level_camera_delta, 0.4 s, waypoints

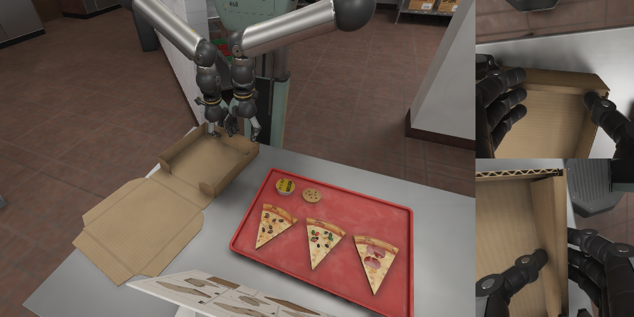R -80 609 826, 10 99 13, 56 -17 81, 13, tips 0 -16 144, 23 15 146, 0 15 146, -23 15 146. L 4 575 767, -1 100 0, 82 1 -57, 61, tips 0 41 145, 23 -38 146, 0 -38 146, -23 -39 146. Base. Camera 1526, -2 67 74, 100 3 0

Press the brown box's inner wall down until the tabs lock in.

R500501499499500501487t500526486i500485493m500483492r500485493 L501495499500500500504t500500500i500500500m500496502r500499500 B500500500
